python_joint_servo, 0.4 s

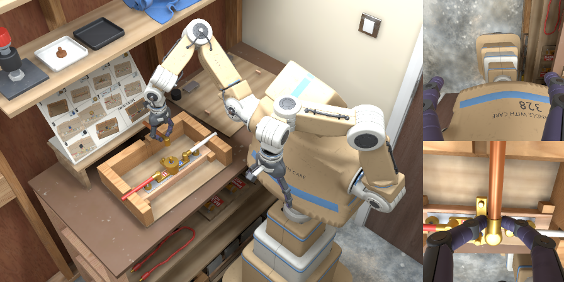R joints 13 134 -18 124 -61 33 -56, 225 -507 176, 0 0 -100, -100 4 0, 12, tips 0 -14 145, 0 15 146. L joints 170 -11 -124 76 -67 87 -100, 279 44 396, 0 0 -100, 0 -100 0, 126, tips 0 75 146, 0 -74 147. Torso joints 487. Base. Camera 914 496 1446, -46 -49 -74, -70 72 -4
right.servo_j([0.219, 2.335, -0.308, 2.163, -1.065, 0.575, -0.982])
right.gripper.move(0.012)
right.move_thumb(0.000, -0.014, 0.145)
right.move_index(0.000, 0.015, 0.146)
left.servo_j([2.965, -0.199, -2.166, 1.319, -1.161, 1.510, -1.744])
left.gripper.move(0.126)
left.move_thumb(0.000, 0.075, 0.146)
left.move_index(0.000, -0.074, 0.147)
torso.move(0.487)
base.move(0.000, 0.000, 0.000)

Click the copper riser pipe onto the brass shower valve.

right.servo_j([0.121, 2.255, -0.325, 2.178, -1.037, 0.423, -0.945])
right.gripper.move(0.000)
right.move_thumb(0.000, 0.015, 0.128)
right.move_index(0.000, -0.029, 0.115)
